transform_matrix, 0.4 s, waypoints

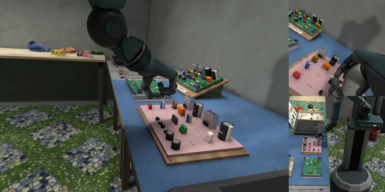R 205 -475 888, 24 -19 -95, 1 -98 20, 0, tips 18 37 106, 19 53 108, 7 44 68. Base. Camera -207 -310 1044, 91 -26 -33, -24 -97 8
matrix: 0.972 0.006 0.235 0.205 0.052 -0.980 -0.192 -0.475 0.229 0.199 -0.953 0.888; gripper: 0.000; thumb: 0.018 0.037 0.106; index: 0.019 0.053 0.108; middle: 0.007 0.044 0.068
base: 0.000 0.000 0.000

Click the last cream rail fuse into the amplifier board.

matrix: 0.972 0.006 0.235 0.207 0.053 -0.980 -0.192 -0.475 0.229 0.199 -0.953 0.887; thumb: 0.018 0.039 0.105; index: 0.019 0.051 0.106
base: 0.071 0.000 -0.004
